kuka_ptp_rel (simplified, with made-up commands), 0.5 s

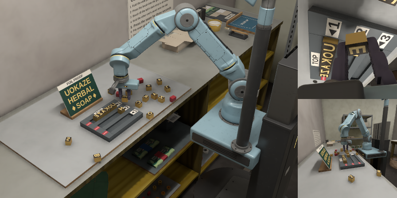R joints -30 36 14 95 -26 59 93, 480 336 89, 0 0 -100, -88 -48 0, 26. Torso joints 438. Camera -496 1366 1064, 51 -64 -57, -78 -62 0

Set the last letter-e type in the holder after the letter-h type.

PTP_REL {A1 -9.45, A2 3.45, A3 -6.57, A4 -6.19, A5 4.36, A6 2.18, A7 25.07}
GRIP(0.5)
